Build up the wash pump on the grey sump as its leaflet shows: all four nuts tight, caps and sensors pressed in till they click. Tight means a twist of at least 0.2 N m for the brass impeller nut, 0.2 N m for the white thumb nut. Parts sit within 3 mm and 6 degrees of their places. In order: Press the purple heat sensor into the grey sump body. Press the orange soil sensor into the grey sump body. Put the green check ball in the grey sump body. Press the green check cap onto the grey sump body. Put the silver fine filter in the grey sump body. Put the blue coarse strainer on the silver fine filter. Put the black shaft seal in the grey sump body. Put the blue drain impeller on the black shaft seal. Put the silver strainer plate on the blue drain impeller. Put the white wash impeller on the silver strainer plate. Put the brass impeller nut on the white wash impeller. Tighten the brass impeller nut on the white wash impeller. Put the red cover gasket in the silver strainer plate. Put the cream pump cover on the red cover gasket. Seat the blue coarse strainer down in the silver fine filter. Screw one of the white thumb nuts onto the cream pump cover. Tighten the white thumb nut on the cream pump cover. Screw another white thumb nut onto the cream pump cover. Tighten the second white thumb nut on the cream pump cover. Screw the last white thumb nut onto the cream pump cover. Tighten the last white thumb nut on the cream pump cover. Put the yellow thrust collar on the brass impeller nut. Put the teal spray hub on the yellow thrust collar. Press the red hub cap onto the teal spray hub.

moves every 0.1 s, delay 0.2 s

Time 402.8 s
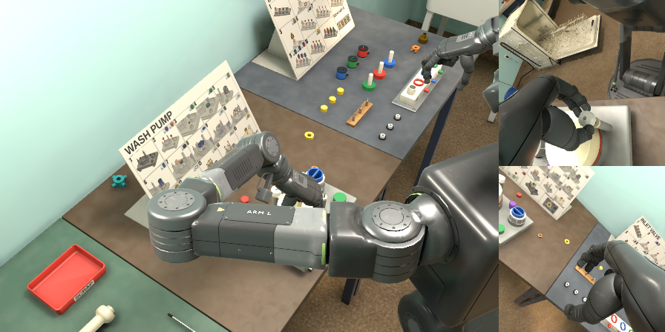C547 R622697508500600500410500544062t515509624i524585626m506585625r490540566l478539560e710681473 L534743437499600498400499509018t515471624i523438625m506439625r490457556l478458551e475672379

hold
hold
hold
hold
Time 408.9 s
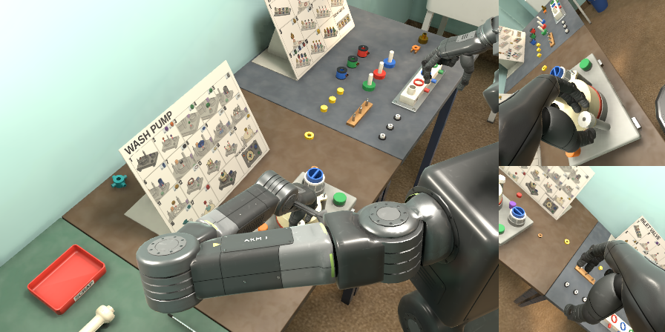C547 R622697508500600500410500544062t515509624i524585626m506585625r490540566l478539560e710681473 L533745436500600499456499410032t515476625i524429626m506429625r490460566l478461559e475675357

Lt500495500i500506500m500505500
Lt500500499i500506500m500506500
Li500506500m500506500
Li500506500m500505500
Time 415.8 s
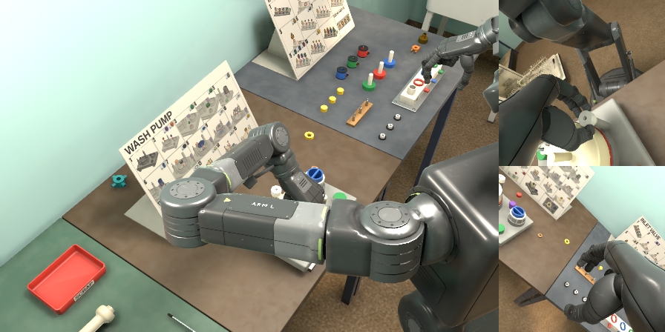C547 R622697508500600500410500544062t515509624i524585626m506585625r490540566l478539560e709681473 L533745436501600500432500573017t516471624i524438626m506440625r490459557l478459552e481678397

L499500501501557502500t499491498i498510497r500498499l500500499
L499499501501558501500e519486533
L499499501501547501500t500495499i499506498m500503499r500499500e515480526
L500499502501526501500t500499500i500501500m500501500r500501500l500500501
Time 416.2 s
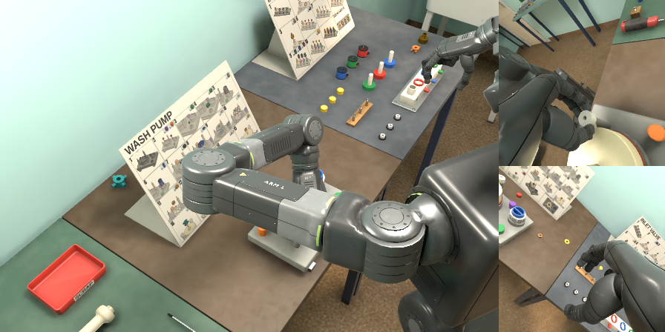C547 R622697508500600500410500544062t515509624i524585626m506585625r490540566l478539560e709681473 L533745436500600500504500600017t516471624i524438626m506439625r490457556l478458551e488675411

L500500502501499501500t501501500i500499500m500499500
L499500501501471500500t500502500i500499500m500499500r500501500
L499500501501452500500t500503499i500499499m500499499
L499500500501444500500t500503500i500498500m500499500e482504471
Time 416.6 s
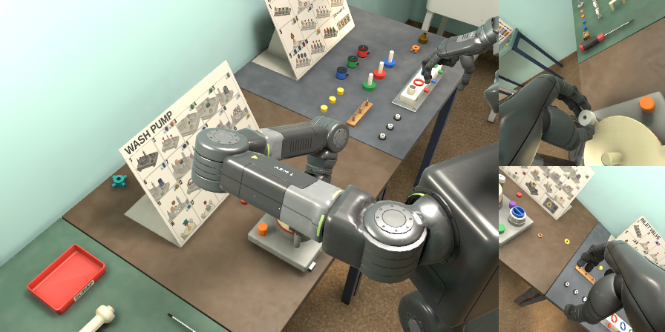C547 R622697508500600500410500544062t515509624i524585626m506585625r490540566l478539560e709681473 L533745436500600500528500596020t516472624i524436626m506437626r490458556l478458552e489672413

L500500499501443500500t500505500i499492499m500494499r500502502l500500501
L500499499501444500500t500503501m500492500r500502506l501502505
L500499499500444499500i499496500m500494500r500501506l501501503e481501457
L499499498501443499500m500498500r500500504l501503504
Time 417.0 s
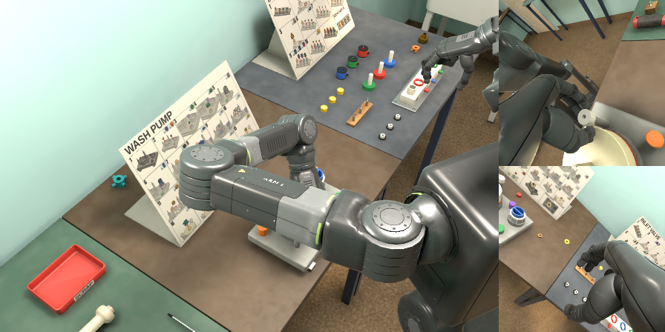C547 R622697508500600500410500544062t515509624i524585626m506585625r490540566l478539560e710681473 L533745437499600500453499589030t516476624i524430626m506432625r490459557l478458552e482674400

L499499498501444500500t499500500i500502500m500501500r500500502l501502503
L499500498501443500500r500500502l501501504e487496448
L500500499501443499500r500500502l500500502
L500499499501444499500r500500502
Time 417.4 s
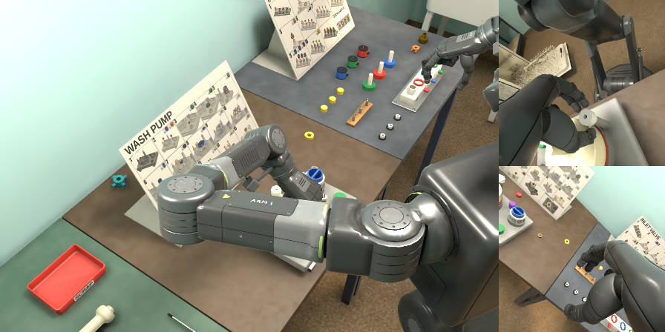C547 R622697508500600500410500544062t515509624i524585626m506585625r490540566l478539560e710681473 L533745437499600500404499529033t515477624i523429626m506429625r490460563l479462558e475673381

L501499498501447499500r500500502l500499501
L501499498501455500500
L501499498501461500500
L501499499501464500500
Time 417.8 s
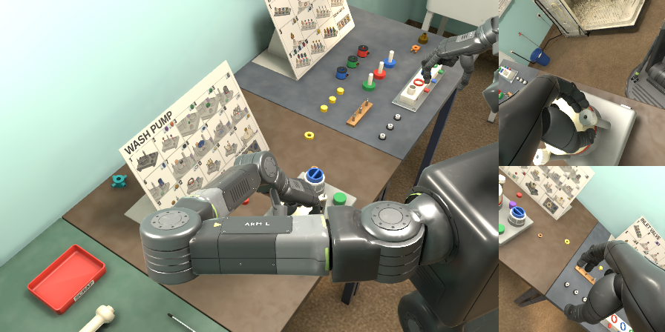C547 R622697508500600500410500544062t515509624i524585626m506585625r490540566l478539560e710681473 L533745437500600499411499455033t515477624i523429625m506429625r490460566l479461560e474672364

L502499499501464500500
L502499499500464499500e503515486
L501499500501468499500t500497500i500504500m500504500
L499499500501480500500t500496500i500505500m500505500
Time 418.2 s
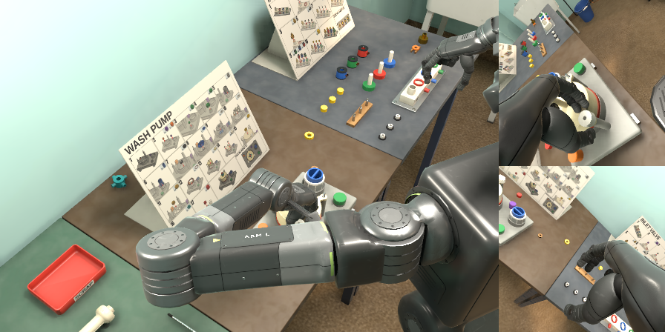C547 R622697508500600500410500544062t515509624i524585626m506585625r490540566l478539560e710681473 L533745436499600500444499417033t515477624i523429625m506429625r490460566l479461560e475674357

L499498501501492500500t500496500i500505500m500505500
Lt500496500i500505500m500505500
Lt500496500i500505500m500505500
Lt500501500i500505500m500505500
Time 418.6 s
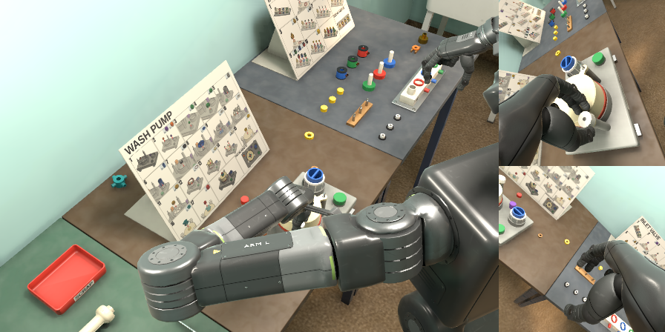C547 R622697508500600500410500544062t515509624i524585626m506585625r490540566l478539560e709682473 L533745436500600500466500406024t515474624i524435625m506434625r490460566l479461560e475676356

Li500505500m500505500
Lt500496499i500502499m500501499
Lt501489498i499503499m500502499r500500498l500500498
L500500499499510501500t501484497i499504498m500504498r500500497
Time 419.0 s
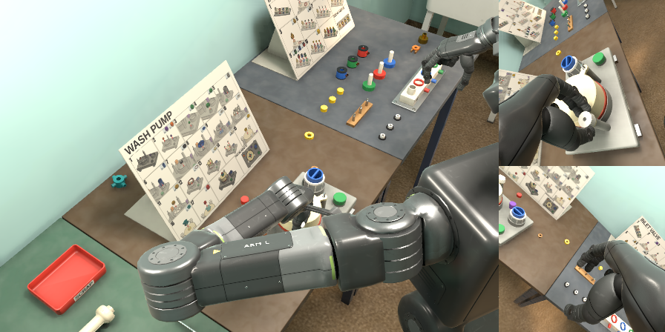C547 R622697508500600500410500544062t515509624i524585626m506585625r490540566l478539560e709682473 L533745437500600501466501406020t515474624i524439626m506439626r490460566l479461560e475676356

L500500499499524501500t501485496i499505498m500505498r500500497l501500497
L500500500500534500500i499507497m500507497r500500497
L500500500500536500500i499508498r500500497l501499497
L500500500500537500500r500500497
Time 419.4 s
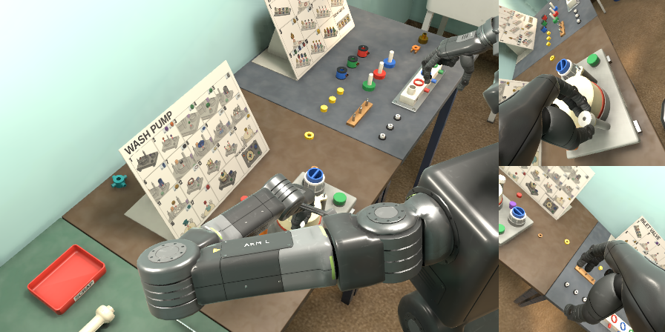C547 R622697508500600500410500544062t515509624i524585626m506585625r490540566l478539560e709682473 L533745436499600499447499415018t515471624i524438625m507438625r490460563l479461557e475674357

L500500500500537500500t500487497r500500497l500500498
L500500500500542500500m499506498r500499497l500500498
L500500500500550500500
L500500500500555500500r500499498l500499498e504507546
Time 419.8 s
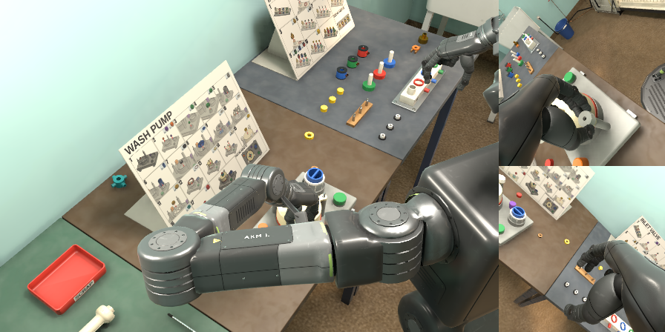C547 R622697508500600500410500544062t515509624i524585626m506585625r490540566l478539560e709682473 L533745436499600500412499452018t516471624i524439626m507439625r490460560l479460554e474675365

L500500500500557500500
L500500501499558501500
L500500501499557501500r499499499l500499499e513503553
L500500501500557501500
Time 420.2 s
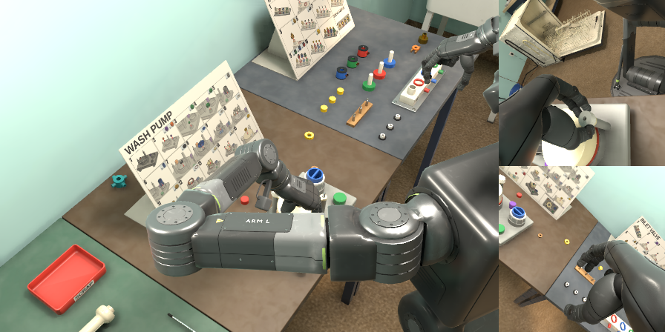C547 R622697508500600500410500544062t515509624i524585626m506585625r490540566l478539560e709681473 L533745436500600501404500526017t516471624i524438626m506439625r490459557l478459552e477678383

L500500500500557501500e518495549
L500500500500557501500r500498499l500500499
L499500501500557502500e519494539
L500500501500557501500
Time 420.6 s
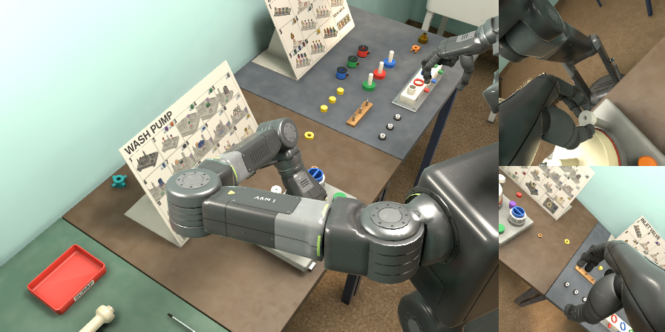C547 R622697508500600500410500544062t515509624i524585626m506585625r490540566l478539560e709681473 L533745436501600500450500587017t516471624i524438626m506439625r490458556l478458552e483677402

L500500501501557501500t499489496e519483533
L500500501501544501500t499495499i499504499m500503499
L500500501501523501500t500501500i500501500m500501500
L500500501500493501500t500502500i500499500m500499500e500500500
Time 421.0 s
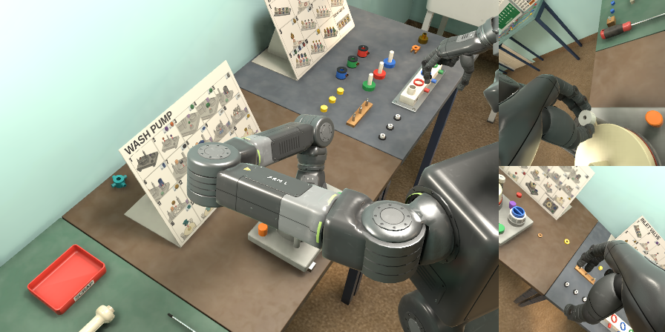C547 R622697508500600500410500544062t515509624i524585626m506585625r490540566l478539560e710681473 L533745436501600500526500596017t516470624i524437626m506438626r490457556l478458551e489672414

L499500501501466501500t500502500i500499500
L499500500501449501500t500502500i500498499m500498499e485504477
L499500499501444500500t500504500i499498499m500498499
L499500499501444500500t500506500i499493499m500493499r500502503l500500503e481503466
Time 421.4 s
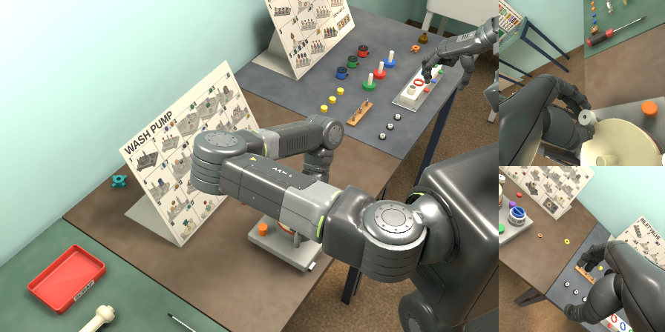C547 R622697508500600500410500544062t515509624i524585626m506585625r490540566l478539560e710681473 L533745437499600500507500600022t516472624i525435626m506435626r490457556l478458551e487673410

L499500499501444499500t499504500i499493499m500494500r500501503l500501503
L500499498501443499500i500496500r500502506l501502506e481500456
L500499498501444499500i500500501r500501503l501501503
L499499499501445500500i500502500
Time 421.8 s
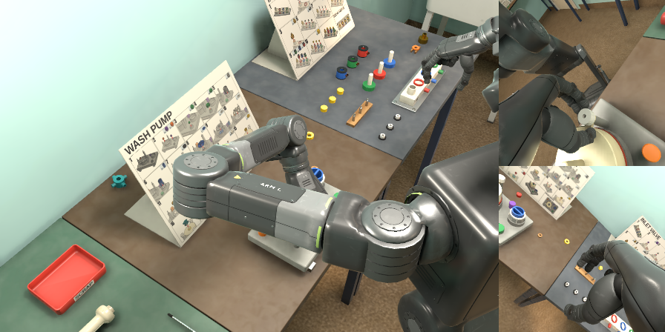C547 R622697508500600500410500544062t515509624i524585626m506585625r490540566l478539560e710682473 L533745437499600500433499574034t515477624i524428625m506429625r490458559l478459553e479674395

L499499499500444499500r500500502l500500502e488496449
L500499498501444499500
L500499498501445500500r500500502
L501500498501448500500r500500502l500500501
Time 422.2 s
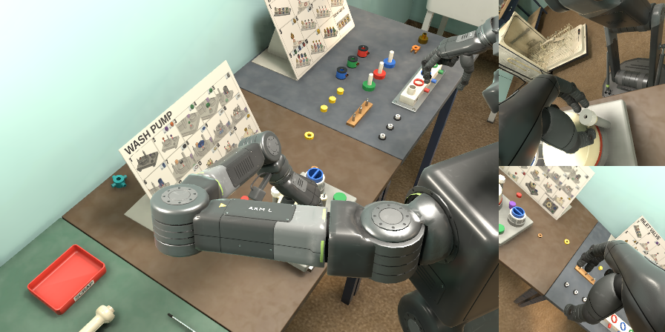C547 R622697508500600500410500544062t515509624i524585626m506585625r490540566l478539560e710681473 L533745437500600499400500505033t515477624i524429625m506429625r490459562l478460557e475672375

L501499498501456500500r500500502
L502499498501462500500l501500501
L502499499501464500500r500501501
L502499499501464499500r500501501l501501501e503512482
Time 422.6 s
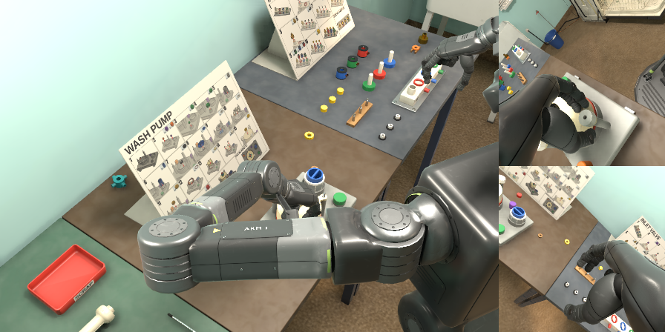C547 R622697508500600500410500544062t515509624i524585626m506585625r490540566l478539560e710681473 L533745436499600499420499440033t515477624i524430625m506429625r490459565l478460558e474671362

L501499499501463499500e504518485
L500499500501471500500t500495500i500504500m500505500
L499498501501484500500
Li500504500m500505500
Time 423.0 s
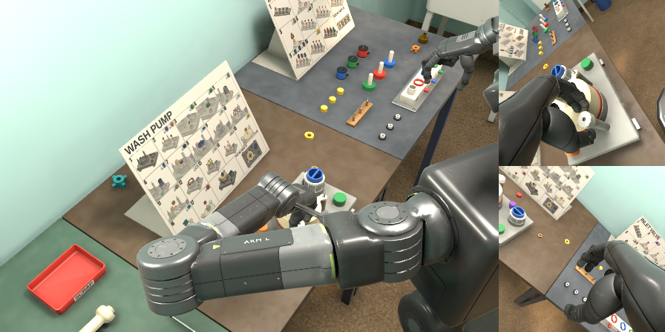C547 R622697508500600500410500544062t515509624i524585626m506585625r490540566l478539560e710681473 L533746436500600500458500409033t515477624i524430625m506429625r490460566l479461560e475676356

L500500500500499500500t500496500i500504500m500505500
L500500500t500501500i500504500m500505500
Lt500501500i500504500m500505500
Li500504500m500505500
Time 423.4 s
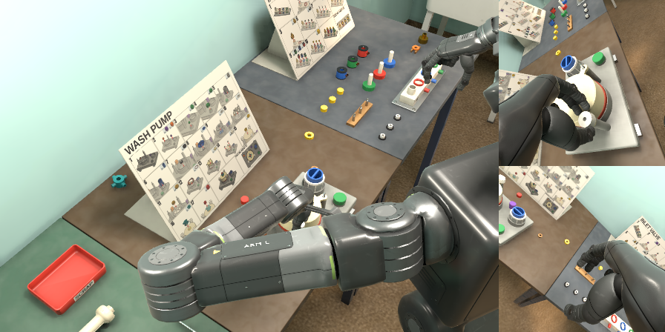C547 R622697508500600500410500544062t515509624i524585626m506585625r490540566l478539560e710681473 L533745436500600500466500406022t515473625i524435625m506436625r490460566l479461560e475676356

Li500504500m500501500
L500500499500502500500i500502500
L500500499499514500500t500494499m500503499
L500500499499527500500t501489498i499503499m500505498r500500497l500500498
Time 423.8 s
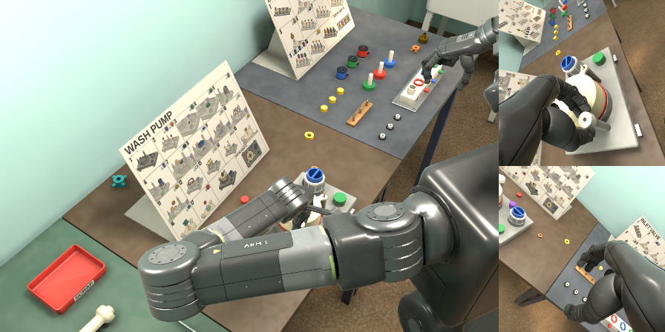C547 R622697508500600500410500544062t515509624i524585626m506585625r490540566l478539560e710681473 L533745437500600500465500406021t515475625i524439625m506439626r490460566l479461560e475676356

L499500500500535500500t501489497i499504498m500506497
L499500500500537500500i499505498r500500497l501500497
L500499500500537500500t499490497i499506498r500500497l501499497
L500499500500538500500t498489497i499507498m500506498r500500497
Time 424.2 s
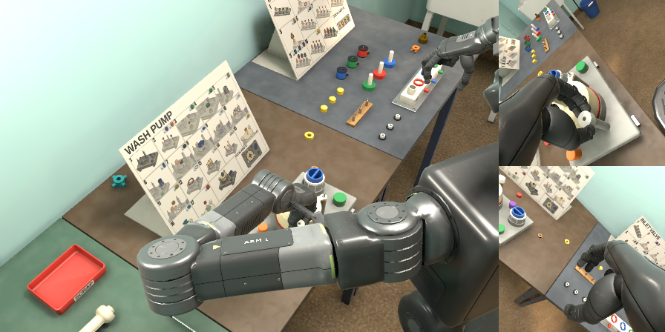C547 R622697508500600500410500544062t515509624i524585626m506585625r490540566l478539560e710681473 L533746436500600500429499429018t517472624i524438625m506440625r490460563l479461557e475674359

L500499500500544500500r500500497l500500498
L500499500500552500500r500500497l500500498
L500499500500556500500l500500498
L500499500500557501500e508506552
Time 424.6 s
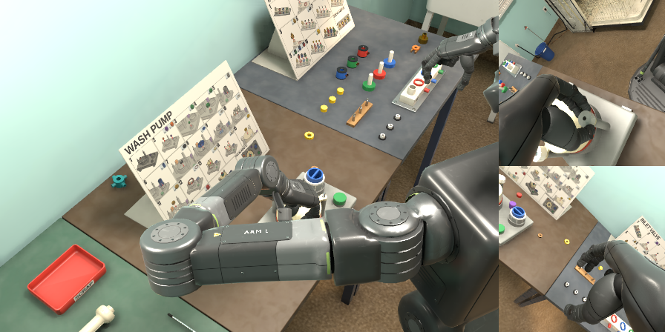C547 R622697508500600500410500544062t515509624i524585626m506585625r490540566l478539560e710681473 L533745436500600500402500482018t517471624i524438625m506439625r490460560l479460554e475676370

L500499500500558501500t498489497r500499498l500499498
L499499501500558501500
L499499501500558501500e517501551
L500499501500557501500m500507497r499499499l500499499e518495548
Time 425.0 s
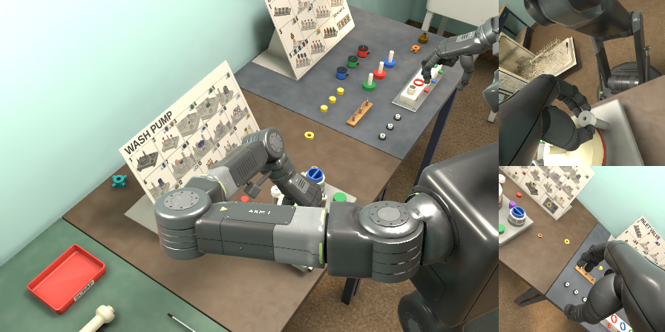C547 R622697508500600500410500544062t515509624i524585626m506585625r490540566l478539560e709681473 L533745436501600501419500558018t516471624i524438625m506439625r490460557l479459552e478679389

L500499501500557502500e518492543
L499499501500556502500
L500499501500557502500t497490497r500498500e518493533
L500499501500555501500t498492498i499506498m500506498r500499500e518484531
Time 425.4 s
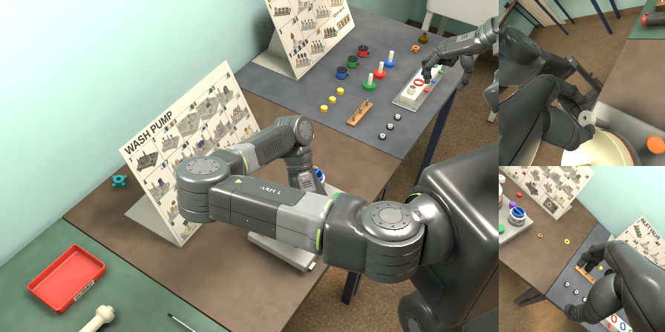C547 R622697508500600500410500544062t515509624i524585626m506585625r490540566l478539560e709681473 L533745436501600500484500599018t516471624i524438625m506439625r490459556l478458551e485677406

L500499501501537501500t500497499i500502499m500502499
L500499502501514501500t500501500i500499500m500499500r500501500
L500500501501484501500t500502500i500499500e497500496
L499499501501460501500t500502500i499499500m500499500
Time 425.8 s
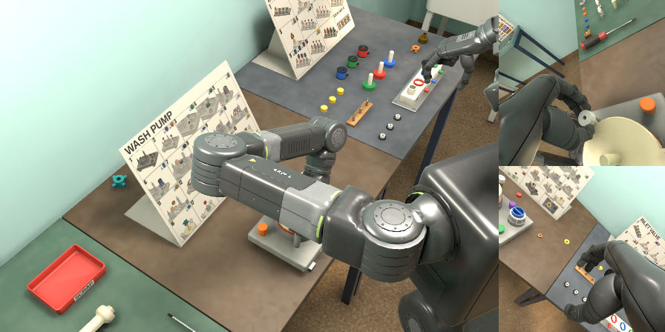C547 R622697508500600500410500544062t515509624i524585626m506585625r490540566l478539560e710681473 L533745436500600500535500594019t516471624i525436625m507437626r490458556l478458551e490673414

L499499501501447500500t500503500i499499500m500499500
L499500500501444500500t500505500i500495500m500496499r500500501l500500501e483504471
L499500499500444500500i500494500m500493499r500501504l500501504
L499499499500443500500t499502501l500501503
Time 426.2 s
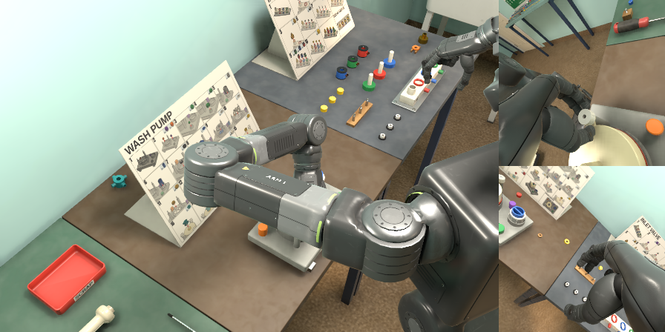C547 R622697508500600500410500544062t515509624i524585626m506585625r490540566l478539560e710681473 L533746437500600500472500596026t516475624i524433626m507434626r490459557l478458551e484674406

L500499498501444499500i499498500m500497500r500501506l501502505e482501455
L500499498501445499500i499501500l500500503
L499499498501445499500r500500504l500500503
L499500498501444500500i500501500r500500502l500500502e489495449
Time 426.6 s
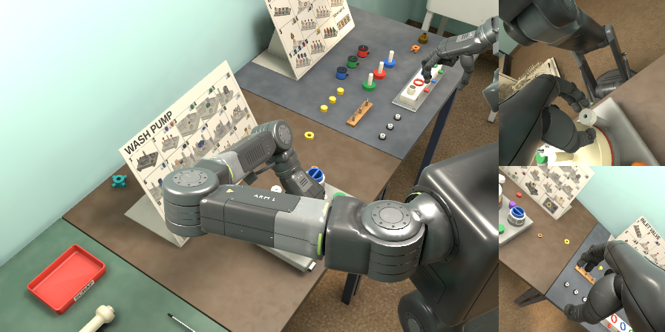C547 R622697508500600500410500544062t515509624i524585626m506585625r490540566l478539560e710681473 L533745437499600500412500547033t515477625i524429626m507428625r490460563l478460557e477675389

L500500498501444500500r500500502
L501499498501445500500
L501499498501451500500l501500501
L501499498501459500500
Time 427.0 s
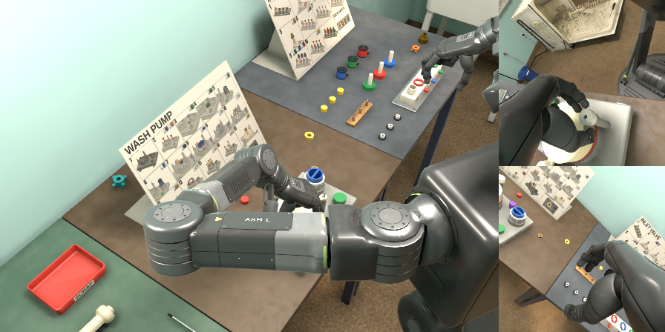C547 R622697508500600500410500544062t515509624i524585626m506585625r490540566l478539560e709682473 L533746437499600499405499470033t515477625i523429626m507429625r490460565l478460558e474673369

L501499499501463499500
L501499499501465499500l500501501
L502499499501464499500e502509483
L502499499500464500500t500498500i500502500m500501500e503517488
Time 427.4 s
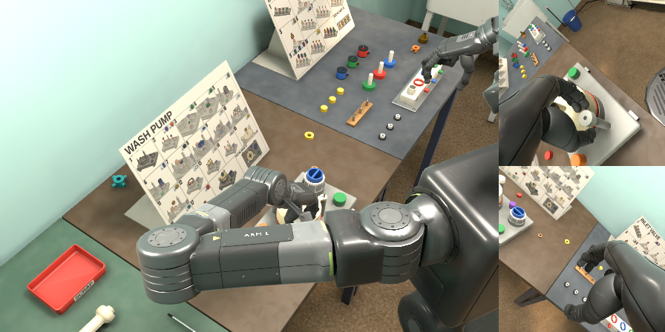C547 R622697508500600500410500544062t515509624i524585626m506585625r490540566l478539560e709682473 L533746436499600500434499425033t515477625i523430626m507429625r490460566l479461559e474672359

L500499500500472500500t500494500i500506500m500505500
L499499501501486500500
Lt500494500i500506500m500505500
Lt500500499i500506500m500505500
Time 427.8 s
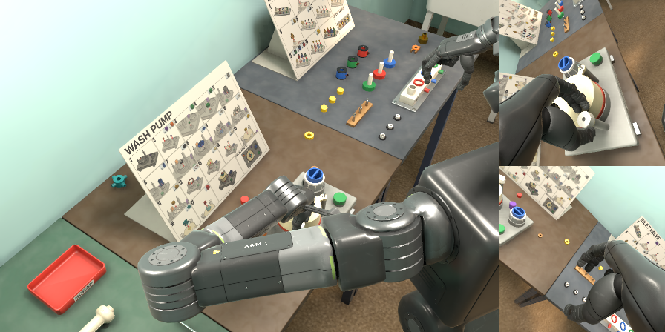C547 R622697508500600500410500544062t515509624i524585626m506585625r490540566l478539560e710681473 L533745436500600500466500406025t515473625i524434626m507432625r490460566l479461560e475677356

Li500506500m500505500
Li500502499m500505500
Li500501499m500505500
Lm500506500
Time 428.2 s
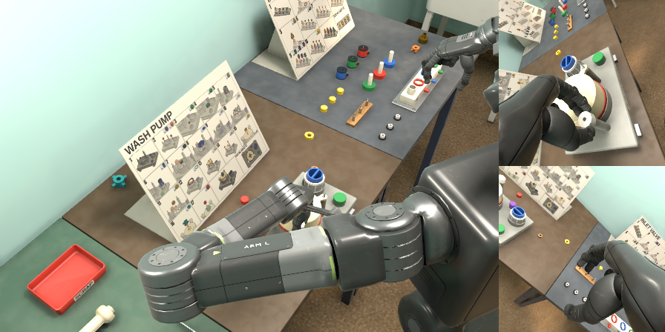C547 R622697508500600500410500544062t515509624i524585626m506585625r490540566l478539560e710681473 L533745437500600500466500406021t515474624i524439626m507438626r490460566l479461560e475677356

L500500499500504500500t500495499i499504499m500501499l500500499
L500500498499517500500t500490499i499507499m499503498r500499498l501500498
L499500498499529501500t500490498r500500497l501500497
L499499499500535500500m500505498r500500497
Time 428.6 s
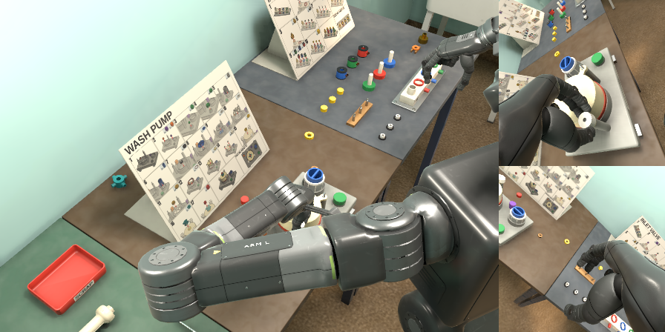C547 R622697508500600500410500544062t515509624i524585626m506585625r490540566l478539560e710681473 L533746436500600500457500410019t515473624i524439626m506439626r490460565l479461559e475676356

L499500500500537500500t500491497i499508497m500506497r500500497l501500497
L499500500500538500500t500490497r500500497
L499500500500539500500t500489497r500500497l501500498
L499499500500545500500r500500497l500500498e500503532
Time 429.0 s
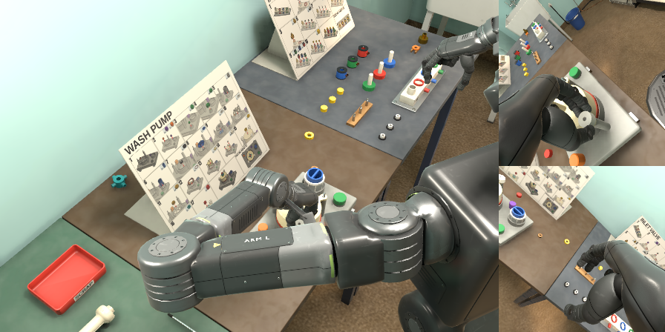C547 R622697508500600500410500544062t515509624i524585626m506585625r490540566l478539560e710681473 L533746436499600500419500441018t516472624i524440626m506440625r490460561l479461556e474675361

L499499500500552500500l500500498
L499499500500557501500r500499497l500499498
L499499501499558501500
L499499501499557501500e512505554
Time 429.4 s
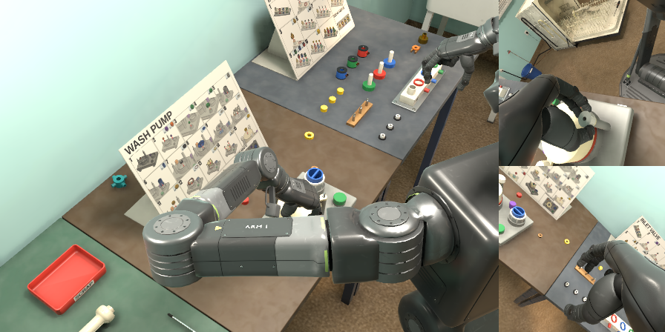C547 R622697508500600500410500544062t515509624i524585626m506585625r490540566l478539560e710681473 L533746436500600501400500507018t516472624i524439626m506439625r491460558l479461553e475677375

L499499501499557501500r499499499l500499499
L499499501500556501500e516499548
L499500501500557501500e518494547
L499499501500556501500t499490497i498509497r500499499l500499499
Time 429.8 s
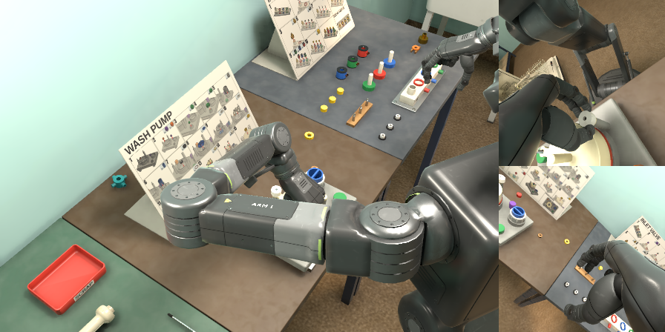C547 R622697508500600500410500544062t515509624i524585626m506585625r490540566l478539560e709681473 L533745436500600500435500576017t516472624i525439626m506439625r490459557l479459552e480679395

L499499501500557501500e519494537
L500499501500558501500e519490534
L500499502501552502500t499493498i498507498m500504498r500499500e517481530
L500499502501533501500t500498500i500502500m500501500r499500500
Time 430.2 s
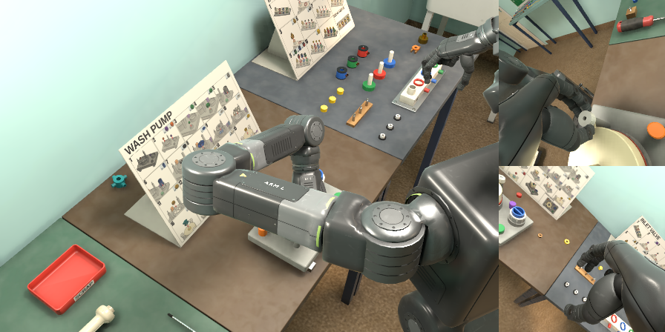C547 R622697508500600500410500544062t515509624i524585626m506585625r490540566l478539560e709682473 L533746436501600500508500600017t516471624i525439626m506439625r490458556l478458551e487676410

L500499502501509501500t500501500i500499500m500499500r500501500
L500500501500479501500t500502500r500501500
L499500501501457500500t500503500i500499499m500499499e489504483
L499500500501446500500t500503500i500499499m500499499
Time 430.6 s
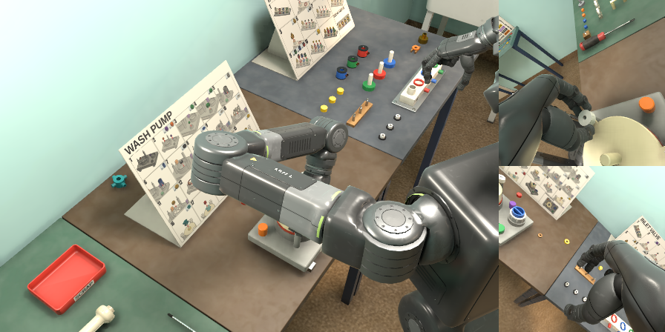C547 R622697508500600500410500544062t515509624i524585626m506585625r490540566l478539560e709682473 L533745436500600500525500597021t516472624i525436626m506436626r490459556l478458551e489673413

L499499500501444500500t500506500i499493499m500493499r500500502l500501501
L500499499500443499500t500504501i499492500m500493500r500499504l501503503e482503465
L500499498500444499500t500502501i498493500r500501504l501502505
L500499498501444500500i499499500m500499500r500501503
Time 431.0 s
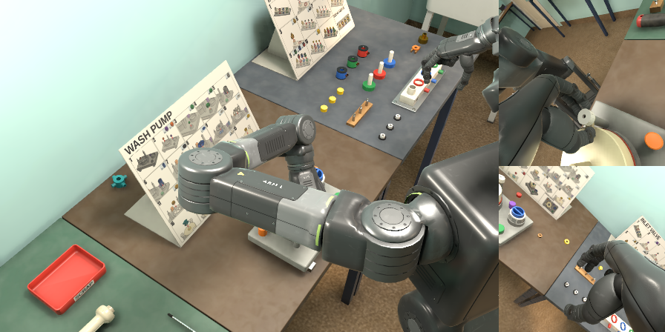C547 R622697508500600500410500544062t515509624i524585626m506585625r490540566l478539560e710682473 L533746437500600500450500586032t516477624i524430625m506430625r490458558l478460552e482674401

L500499498501444500500m500501500r500503504l500500502e484499451
L499500499501444499500l500499503
L499500499501444499500r500500502l500500503
L500499498501444500500t499500500r500500502e493494450
